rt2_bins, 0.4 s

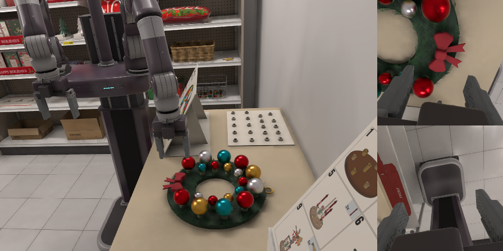R 349 -28 261, 0 0 -100, 0 -100 0, 94. L 434 357 153, -1 1 -100, -2 -100 -1, 70. Base. Camera 1136 501 616, -88 -12 -46, -9 99 -8

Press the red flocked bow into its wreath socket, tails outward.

0 128 128 128 128 128 128 0 115 122 150 128 128 128 65 128 128 128
